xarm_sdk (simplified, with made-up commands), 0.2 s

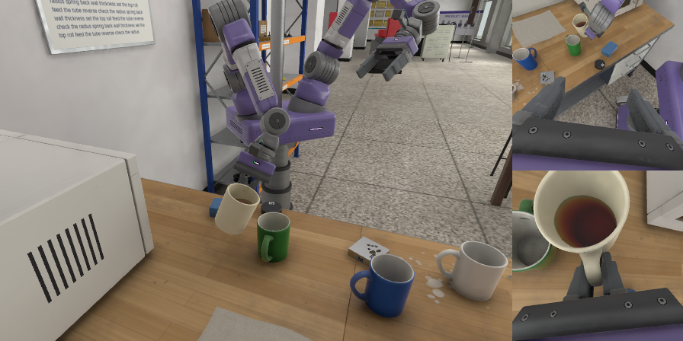R 502 -359 109, 26 -55 -79, -49 -78 39, 18. L 422 87 385, 7 -77 -63, -100 -2 -8, 94. Camera 1128 -570 522, -83 34 -44, 38 92 0
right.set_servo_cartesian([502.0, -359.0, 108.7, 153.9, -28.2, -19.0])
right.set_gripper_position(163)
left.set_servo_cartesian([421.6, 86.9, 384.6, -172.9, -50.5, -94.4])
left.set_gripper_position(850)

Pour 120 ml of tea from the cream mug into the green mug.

right.set_servo_cartesian([500.9, -355.7, 111.5, 150.7, -27.7, -16.5])
right.set_gripper_position(3)
left.set_servo_cartesian([421.4, 86.9, 384.8, -172.8, -50.5, -94.4])
